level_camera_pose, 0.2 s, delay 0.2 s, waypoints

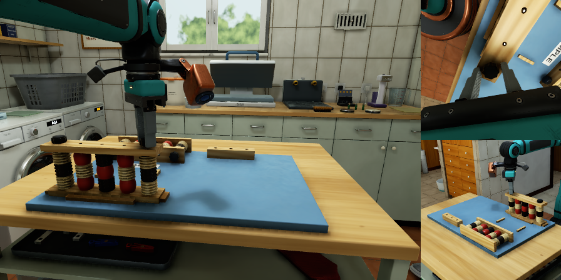R -133 145 537, 0 100 -1, -54 1 84, 38. Camera 1180, 0 26 96, 100 0 0
R467536384500600499446501584038

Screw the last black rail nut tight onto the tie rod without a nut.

R467536384500600500408500539038
